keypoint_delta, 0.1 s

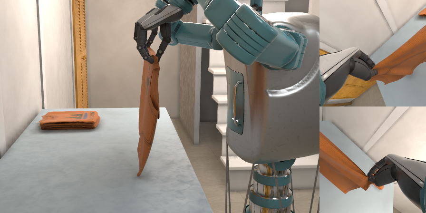R -46 112 1492, 0 100 0, -100 0 -8, 0, tips 14 44 123, 22 54 125, 2 54 124. L -11 111 1066, 0 100 0, 100 0 9, 0, tips 16 -43 122, 20 -59 124, 5 -57 124. Base. Camera 1247, 0 22 98, 100 -1 0

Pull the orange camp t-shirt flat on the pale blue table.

R522483502501500500501500500t507535479i497475486m502488494 L523483502500500500500500500t505466479i500525488m500512495 B500500500
